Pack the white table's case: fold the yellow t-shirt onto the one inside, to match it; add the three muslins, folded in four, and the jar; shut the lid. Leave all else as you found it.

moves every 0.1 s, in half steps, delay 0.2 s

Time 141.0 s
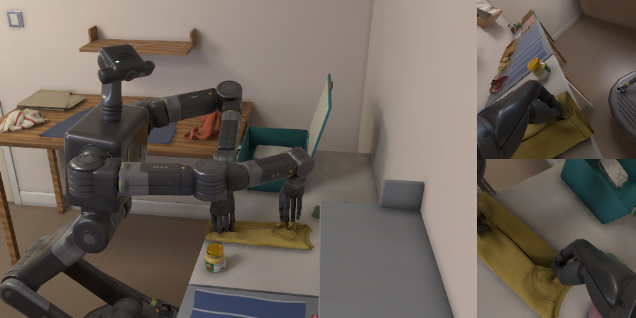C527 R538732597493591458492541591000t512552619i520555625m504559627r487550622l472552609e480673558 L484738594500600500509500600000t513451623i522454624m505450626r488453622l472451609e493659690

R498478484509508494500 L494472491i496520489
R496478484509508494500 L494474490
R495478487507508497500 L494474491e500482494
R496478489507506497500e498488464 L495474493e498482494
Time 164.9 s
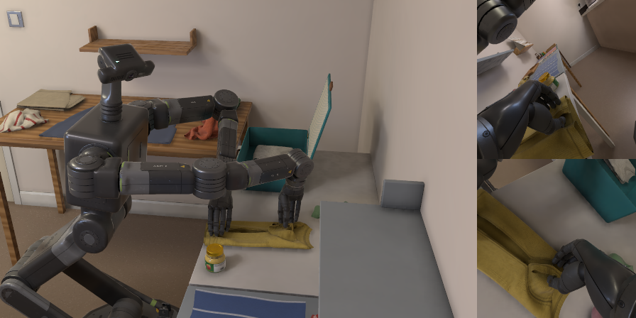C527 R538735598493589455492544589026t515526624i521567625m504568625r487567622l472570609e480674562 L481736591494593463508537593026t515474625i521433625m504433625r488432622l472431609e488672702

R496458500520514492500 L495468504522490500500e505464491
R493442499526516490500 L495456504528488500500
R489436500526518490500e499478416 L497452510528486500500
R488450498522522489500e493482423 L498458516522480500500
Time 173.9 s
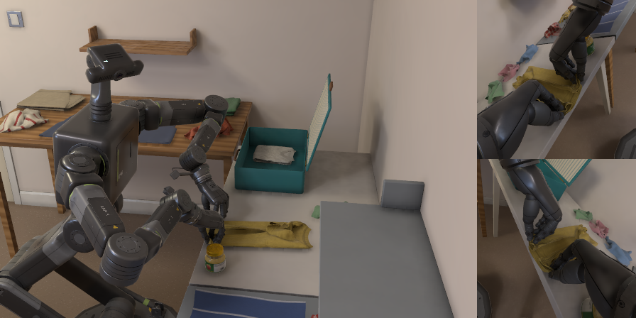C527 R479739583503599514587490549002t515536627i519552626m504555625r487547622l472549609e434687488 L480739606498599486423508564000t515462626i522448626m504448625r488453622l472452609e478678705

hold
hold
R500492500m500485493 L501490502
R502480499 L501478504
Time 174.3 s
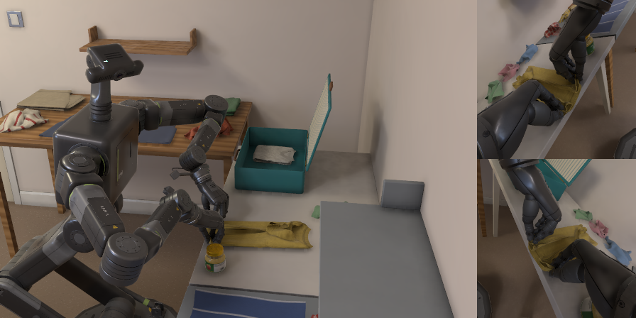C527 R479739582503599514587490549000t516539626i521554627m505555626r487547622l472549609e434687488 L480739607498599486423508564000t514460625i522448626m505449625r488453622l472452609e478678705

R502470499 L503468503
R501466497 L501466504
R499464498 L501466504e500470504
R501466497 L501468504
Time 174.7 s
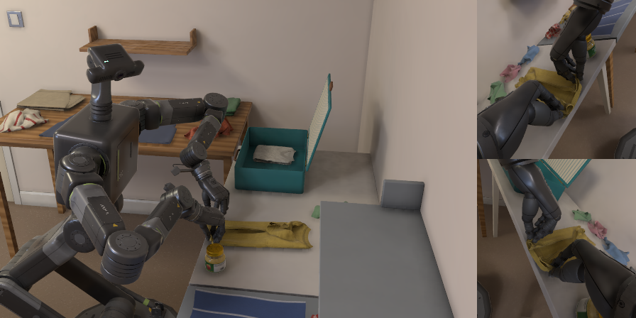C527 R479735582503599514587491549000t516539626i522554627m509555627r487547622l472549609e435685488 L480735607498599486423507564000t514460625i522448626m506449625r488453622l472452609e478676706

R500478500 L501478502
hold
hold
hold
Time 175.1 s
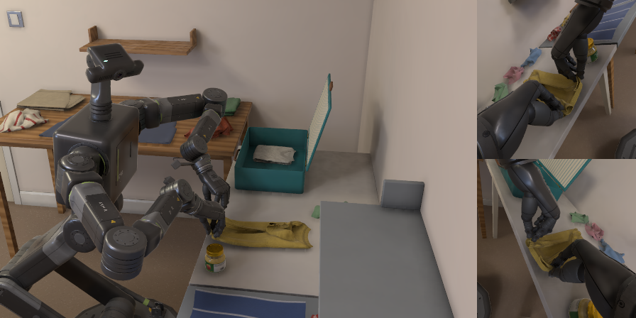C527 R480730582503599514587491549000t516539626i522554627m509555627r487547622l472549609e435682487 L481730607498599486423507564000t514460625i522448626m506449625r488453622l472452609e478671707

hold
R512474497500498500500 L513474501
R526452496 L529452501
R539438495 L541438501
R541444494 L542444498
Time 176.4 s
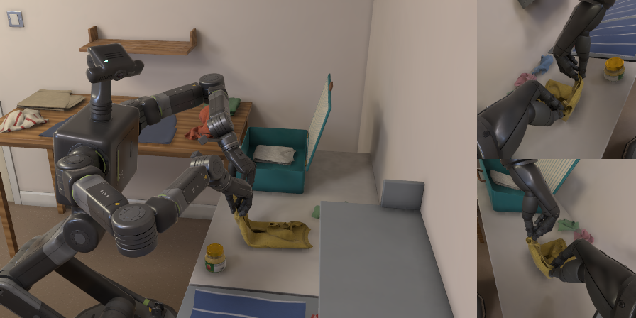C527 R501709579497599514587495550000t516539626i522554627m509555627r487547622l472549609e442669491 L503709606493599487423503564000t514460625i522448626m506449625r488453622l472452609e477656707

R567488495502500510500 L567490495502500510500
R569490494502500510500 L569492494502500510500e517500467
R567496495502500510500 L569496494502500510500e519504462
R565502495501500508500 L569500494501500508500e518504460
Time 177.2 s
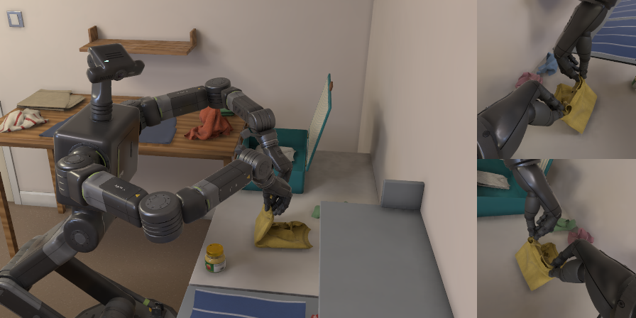C527 R527707577483597517586506550000t516539626i522554627m509555627r487547622l472549609e455668503 L529707603479597489424491564000t514460625i522448626m506449625r488453622l472452609e483657695

R552536496500502506500 L556536495501498508500
R548538496500500506500 L550540495500500506500
R543544495500500506500e527516552 L546544496500500506500
R542550498500500506500e528518558 L544550497502500506500
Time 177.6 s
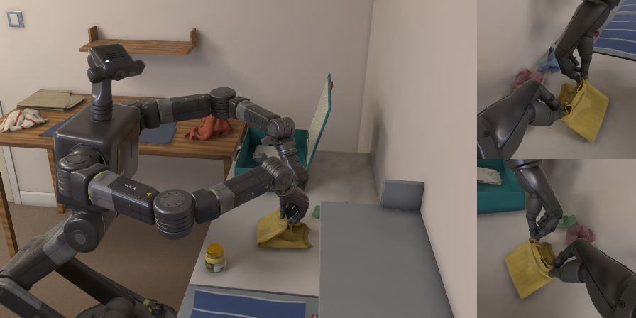C527 R538714576478596518586511550000t516539626i522554627m509555627r487547622l472549609e461672513 L541714602473596490424485564000t514460625i522448626m506449625r488453622l472452609e487663685

R540556497500502506500e527522562 L542554498502500506500
R536556498500500506500 L536556498502500506500
R521536498 L521538498
R506514500500500500500
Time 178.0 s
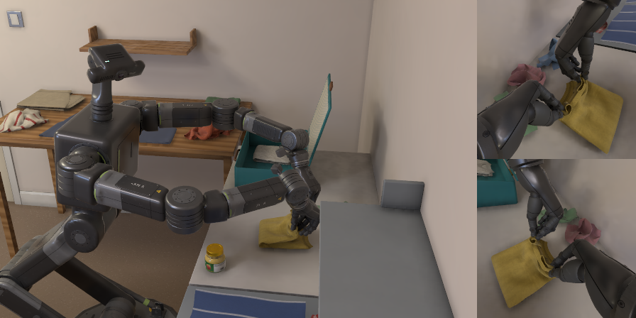C527 R546725575473594518585515550000t516539626i522554627m509555627r487547622l472549609e466675523 L550725601469595491425481564000t514460625i522448626m506449625r488453622l472452609e489669675

hold
hold
hold
R498498501
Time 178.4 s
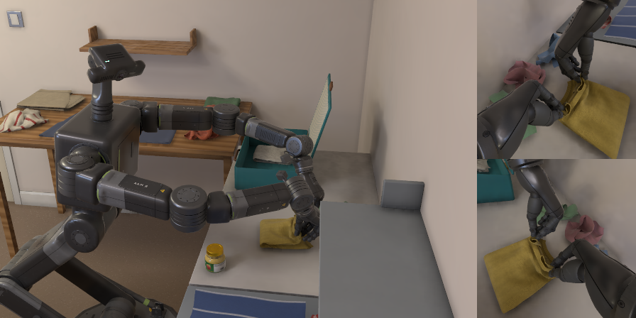C527 R548728575472594519585516550000t516539626i522554627m509555627r487547622l472549609e468678529 L552728601468594491426480564000t514460625i522448626m506449625r488453622l472452609e489672670

hold
hold
hold
hold
hold
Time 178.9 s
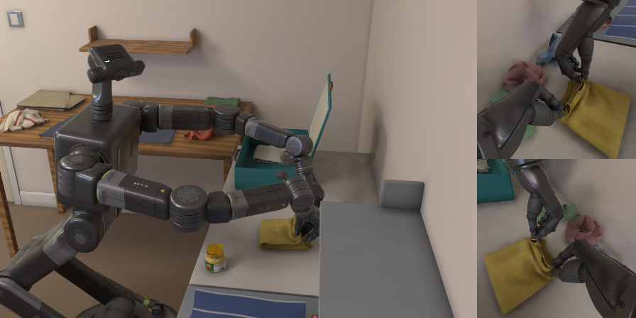C527 R548728575472594518585516550000t516539626i522554627m509555627r487547622l472549609e468678529 L552728601468594491425480564000t514460625i522448626m506449625r488453622l472452609e489673670

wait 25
R502506499501500502500 L501506502499500503500
R504514499 L505516502500500504500
R506520498 L507524501500500506500
R507518497499500503500 L504520500
R504512499 L500512500501500502500
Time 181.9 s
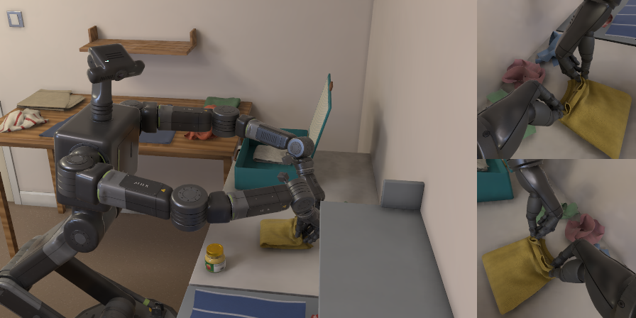C527 R549730575471594519585516550000t516539626i522554627m509555627r487547622l472549609e468678531 L553730601466594491426479564000t514460625i522448626m506449625r488453622l472452609e489674669

hold
hold
hold
hold
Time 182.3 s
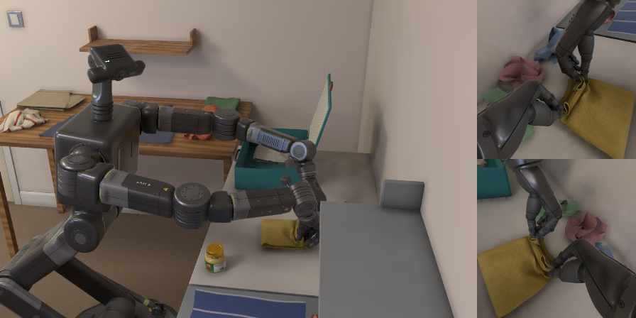C527 R550733575470594518585518550000t516539626i522554627m509555627r487547622l472549609e469679534 L554733601464593491426477564000t514460625i522448626m506449625r488453622l472452609e489676665

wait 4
Rt504543478i497476489m496487493r500502500l500502500 Lt506462479i497522489m499507495r499498500l500498500
R496496500501500497500t501522490i499494497m496496496r500508500l499508501 Lt503481491i498507496m499498498r499490501l499492501
Rt499496498i499507499m496508499r500519502l499520501 L498498501499500498500t502505498i499491499m499488500r500485500l499485501
R497498499499500496500t499486499i499513499m498512499r500513500l500520500 L500496500t502515500i500490499m500486501r500485500l500485500
R500498500t499484499i500513499m498512500r501508499l501512499 L500496500499500496500t502518501i500485499m500487501r501491499
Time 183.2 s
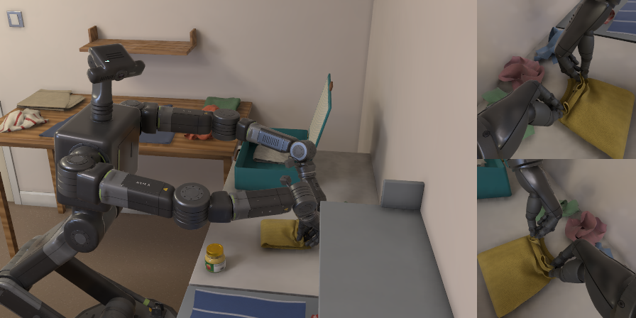C527 R550733575470594519585517550001t516539626i522554627m507555626r487550622l472551610e469679534 L554733601464593492426478564000t513459624i521447626m504447624r487450622l472449609e489676665

R502496499499500498500m499506500r500505499l501504499 L500496500t500512501i500490500m500494501r500493500l501493499
R502496499501500497500t500497500i500502500 L502496499t500503500i500496500l501495500
R502496499500500496500m500499500r500503500 L504498500501498497500r500497500
R504496499499500492500 L506496498500500494500l500499500
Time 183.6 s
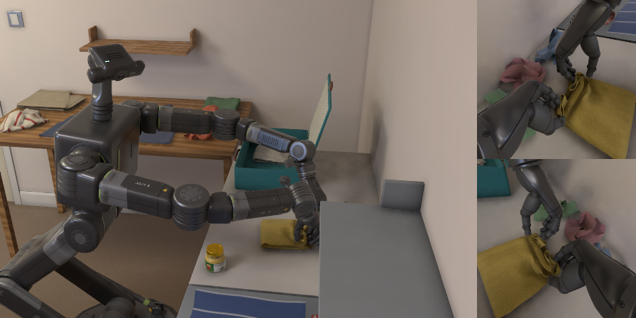C527 R551733575472594518585516550028t515525624i521568625m504568625r488565622l472570610e469679533 L554733601466594491426479564027t515474624i521433625m504432625r488435622l472433609e489676666

R508494499497502488500 L508494499499500487500
R516494498498500484500 L517492500497500482500
R525492497496500480500 L525490498495500478500
R522486495497500477500 L522486500495500476500e500492517
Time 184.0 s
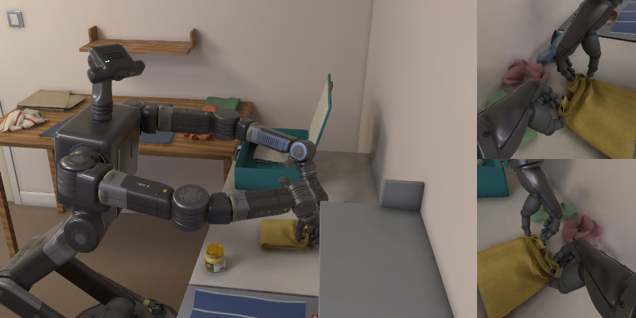C527 R552732574476596518586512549027t515526625i521568626m504567625r488568622l472570609e469679532 L556732601470595491425482564026t515474624i521433625m504432626r488432622l473430609e489676666

R509478496497500477500 L512478502497500475500
R495460487497500477500 L501458508497500477500
R485444480496500480500e480476439 L494442513496500480500
R482438471496500484500 L493440516497506482500
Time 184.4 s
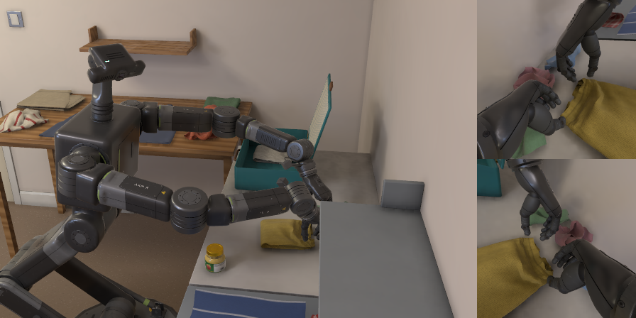C527 R557730573490598516587501549027t515526625i521567626m504567625r488568622l472570609e468680529 L561730601484598488423496564026t515474624i521433625m504432626r488432622l473430609e489674671

R480444467496500491500 L491452515500512485500
R478452466496500495500 L489466511503522490500
R474456463493500499500 L485472510504532494500
R467460461492498501500 L478476509506536498500
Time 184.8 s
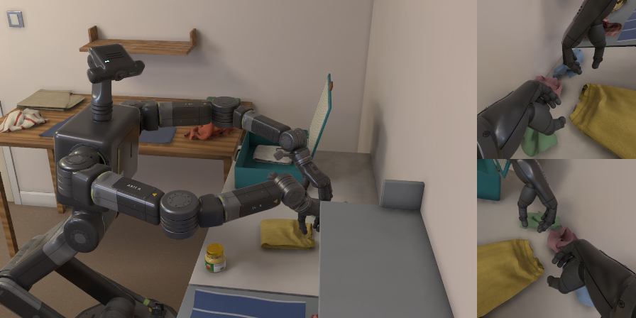C527 R555720568501599513587493550027t515526625i521567626m504567625r488568622l472570609e463675517 L561720603497599487426506567026t515474624i521433625m504432626r488432622l473430609e488669680

R461462457492498501500 L470478510507538497500
R454466456494498502500 L463482511507536497500
R450468451494500500500 L460484512507536495500
R445470449492500501500e461478451 L455486512507536497500e496494517
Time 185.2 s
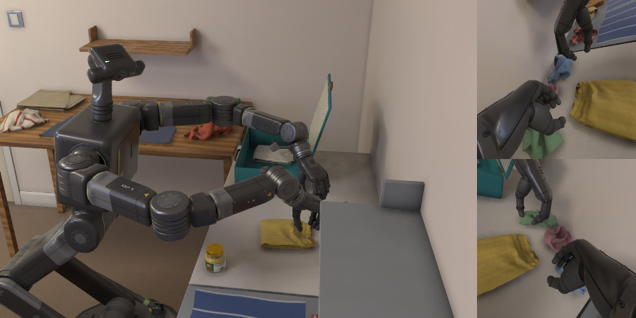C527 R549712561501600508586495550027t515526625i521567626m504567625r488568622l472570609e459671509 L557716605497600492443505582026t515474624i521433625m504432626r488432622l473430609e488669682

R442474446492500501500e456478451 L449488512507538497500e496494517
R436478442493498503500 L444490512506538498500e495496519
R436484444493498503500 L444492512506534498500
R456490462 L462496507504522499500
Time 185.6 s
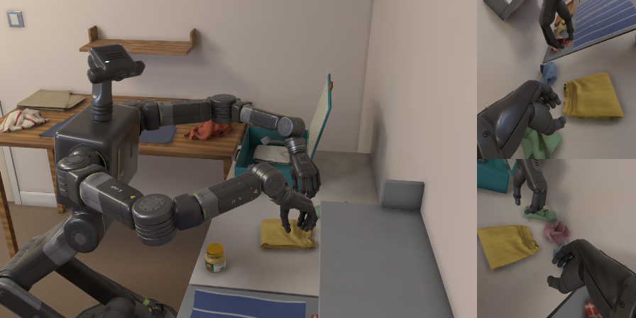C527 R539707550501600503586498551027t515526625i521567626m504567625r488568622l472570609e450667498 L549714607499600497465502594026t515474624i521433625m504432626r488432622l473430609e487668686

R481494486 L482496503
hold
hold
L499498503500500500500
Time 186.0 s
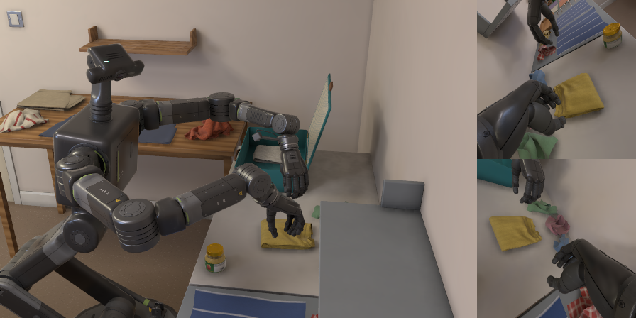C527 R530705542500600500586500551027t515526625i521567626m504567625r488568622l472570609e443666491 L542713609500600500481500598026t515474624i521433625m504432626r488432622l473430609e486668689

hold
L496496500500502500500t500501500i500499500m500499499r500499500l500498500
L490498496501514497500
L483498490502526495500m500499500r500499500
L478500487502534495500t500501500
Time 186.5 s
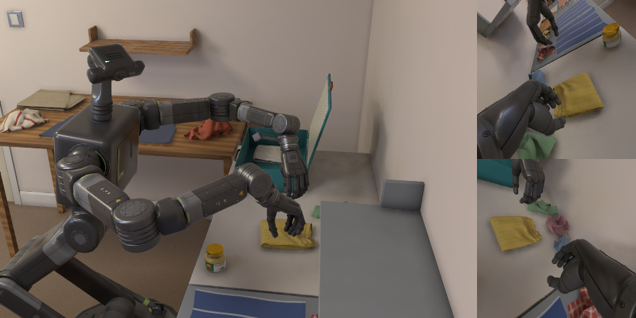C527 R531705542500600500586500551027t515526625i521567626m504567625r488568622l472570609e443666492 L542713609500600500481500598027t515474624i521432625m504432625r488432622l473430609e486668689

R498498501 L478500487502536495500
L478502489502536495500
L478500487501536493500
L476500488501536493500
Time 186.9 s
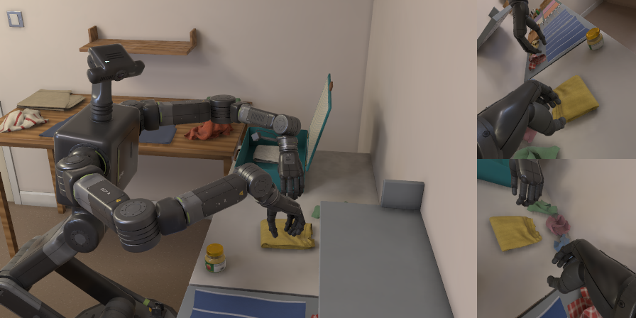C527 R531705542500600500586500551027t515526625i521567626m504567625r488568622l472570609e443666492 L538713607503600501501499600029t515475624i521432625m504431625r488431622l472429609e487669686

L478502489502536495500
L478502489502538495500e506498472
L480502489504536494500
L480502489503536492500
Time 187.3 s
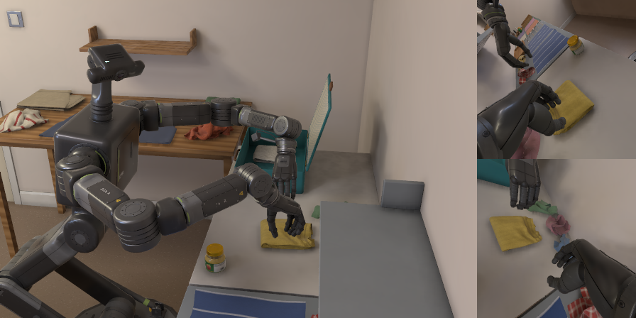C527 R531705542500600500586500551027t515526625i521567626m504567625r488568622l472570609e443666492 L534714604508600501526497597029t515475624i521432625m504431625r488431622l472429609e488671682

L481504490501536493500
L481504490502536495500
L481504490502536495500
L483504490502536495500
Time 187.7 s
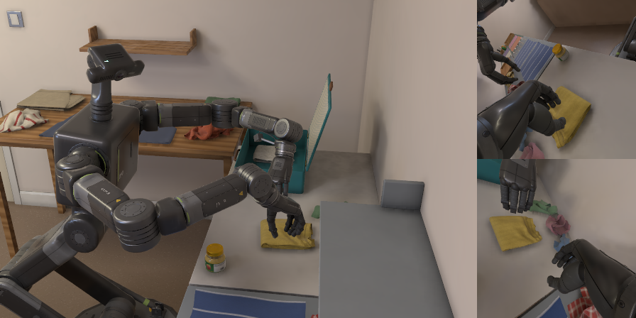C527 R531705542500600500586500551027t515526625i521567626m504567625r488568622l472570609e443666492 L531715602512599500549494587029t515475624i521432625m504431625r488431622l472429609e489670678

L483504490502536495500
L483504490504536494500
L483506490506536493500e504492466
L482506488507536495500e502490462
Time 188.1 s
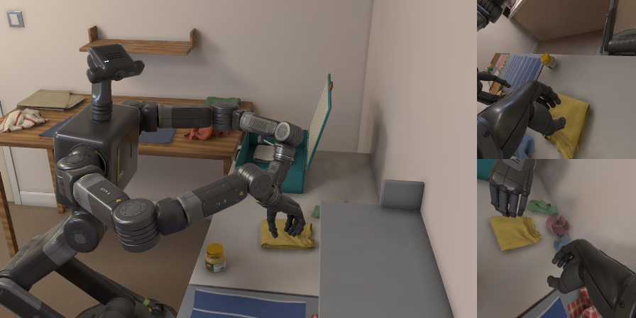C527 R531705542500600500586500551027t515526625i521567626m504567625r488568622l472570609e443666492 L528716599516599498568490573029t515475624i521432625m504431625r488431622l472429609e489671672

L482506488507534495500
L483506485509536494500
L484508487509534494500
L484508487509536496500
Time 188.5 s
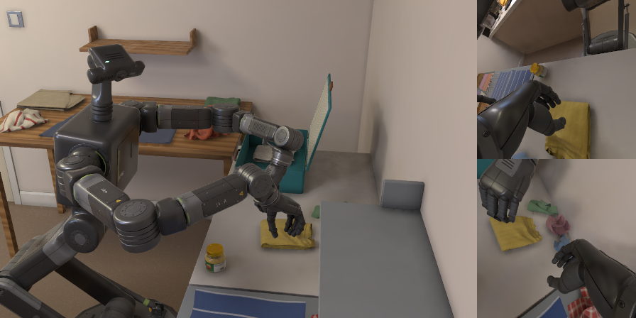C527 R531705542500600500586500551027t515526625i521567626m504567625r488568622l472570609e443666492 L525717597519598498583485553029t515475624i521432625m504431625r488431622l472429609e490670666

L482512488509536496500
L485514489509536494500
L485514491509534494500
L489516494509534494500
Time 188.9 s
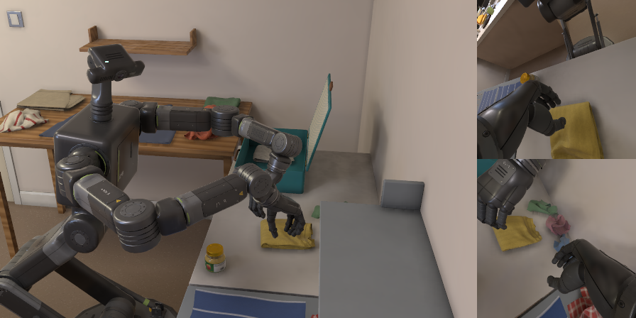C527 R531705542500600500586500551027t515526625i521567626m504567625r488568622l472570609e443666492 L523719594522598499593480531029t515475624i521432625m504431625r488431622l472429609e490669658

L489518494509534496500
L492524497507530497500
L496532500506524498500e495506476
L499546503
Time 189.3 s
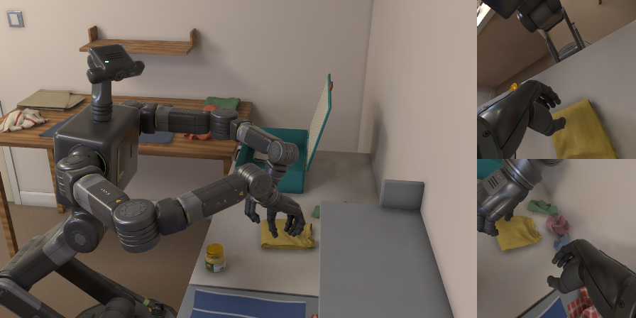C527 R531705542500600500586500551027t515526625i521567626m504567625r488568622l472570609e443666492 L521723592525597499597475507029t515475624i521432625m504431625r488431622l472429609e489670652

L499556503501504497500
L497552503
L496540501
L499524503
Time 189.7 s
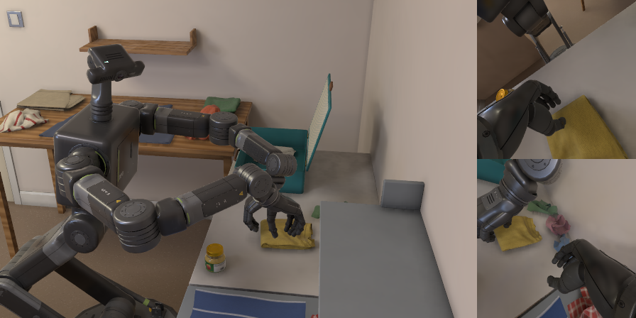C527 R531705542500600500586500551027t515526625i521567626m504567625r488568622l472570609e443666492 L520732591526597499597474496029t515475624i521432625m504431625r488431622l472429609e488673649

L498516501
hold
hold
hold
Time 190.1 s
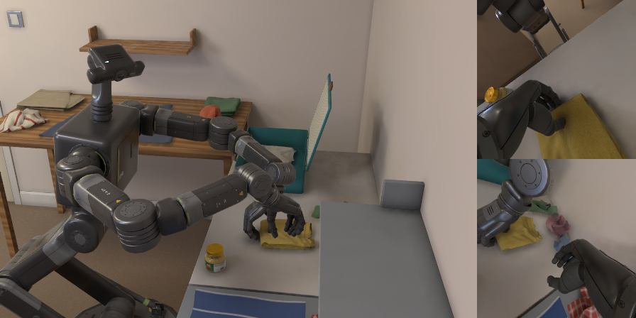C527 R531705542500600500586500551027t515526625i521567626m504567625r488568622l472570609e443666492 L520738591526596499596474496029t515475624i521432625m504431625r488431622l472429609e488677648

hold
Li500499501
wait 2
Li500498500
hold
Lt500500501
hold
L499500503t500495500i500504500m500505500r500505500l500505500
Lt500493499
L501500504t500493499i500505500m500505500r500505500l500505500
L503500503t500495500i500504500m500505500r500506500l500505500
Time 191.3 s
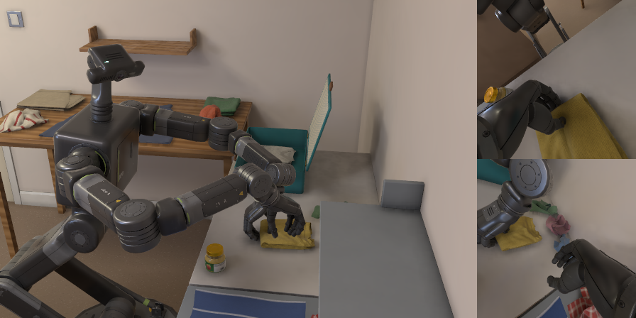C527 R531705542500600500586500551027t515526625i521567626m504567625r488568622l472570609e443666492 L520738591526596499596474496024t515473625i521434625m504434625r488434622l472431609e488677648

L503500503i500505500m500505500l500505500
L503500501t500496500i500505500m500505500r500506500l500505500
L503500501t500495500i500505500m500505500r500506500l500505500
L503500501t500494500i500505500m500505500r500506500l500505500
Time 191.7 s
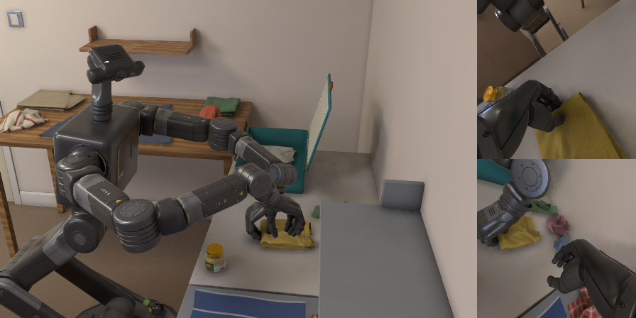C527 R531705542500600500586500551027t515526625i521567626m504567625r488568622l472570609e443666492 L521739591526597499596474496014t515468625i521439625m504440625r488440622l472438609e487677648

L503500503t500494500i500506500m500506500r500506500l500505500
Lt500492499i500507499m500506499r500506499l500505500
L501502504t500491499i500507499m500506499r500506499l500505500
Li500507499m500506500r500505500l501506500
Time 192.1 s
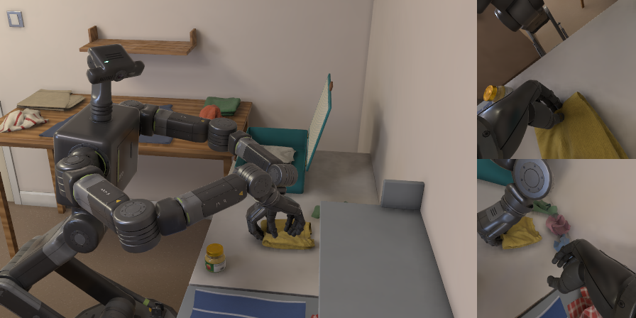C527 R531705542500600500586500551027t515526625i521567626m504567625r488568622l472570609e443666492 L522739591526596499596474496005t515465626i521444626m504446626r487447622l472444609e487677647

Lt500496499i499507499m500506500
Lt501487496m500503498
Lt503470489i498514494m501507495
Lt505457479i498521490m501510493
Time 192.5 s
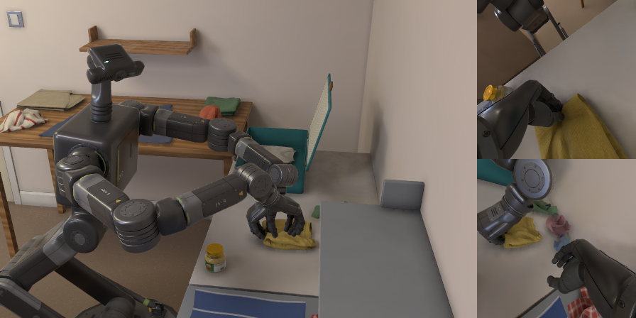C527 R531705542500600500586500551027t515526625i521567626m504567625r488568622l472570609e443666492 L522739591526596499596474496001t515465626i521448626m504450627r487453622l473450609e487677646

L499500503t506453475i498524488m501513493
hold
Lt506455475
hold
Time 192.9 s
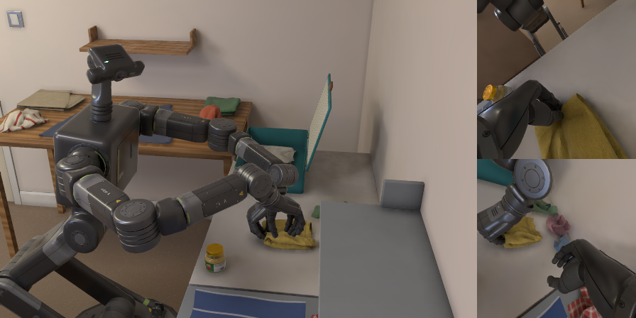C527 R531705542500600500586500551027t515526625i521567626m504567625r488568622l472570609e443666492 L522739591526596499596474496000t515462626i521447626m505448626r487453622l473451609e487677646

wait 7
L500486504
L501474504
L501462504
L501460502
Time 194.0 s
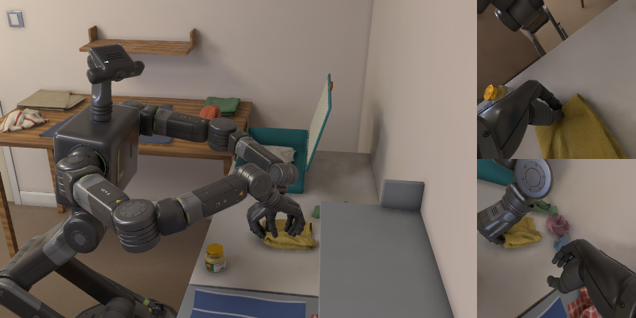C527 R531705542500600500586500551027t515526625i521567626m504567625r488568622l472570609e443666492 L522738591526596499596474496000t516461626i521447626m507448626r487453622l473451609e487677646

L500460500
L501462502
L501462502e499476492
L501464502e499476492
